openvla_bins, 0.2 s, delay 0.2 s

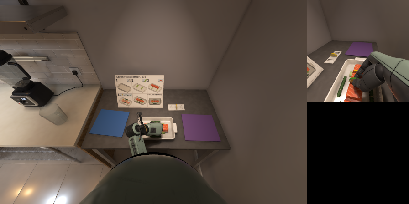R 20 174 861, 3 8 100, 99 13 -4, 0, tips 20 44 149, 22 64 150, 8 54 76, -14 51 67. Base. Head 0 50. Camera 1724, 0 -64 -77

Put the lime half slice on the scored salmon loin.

128 131 132 128 128 128 0 128 128 128 128 128 128 128 128 128 128 128 128 128 128 128 128 128
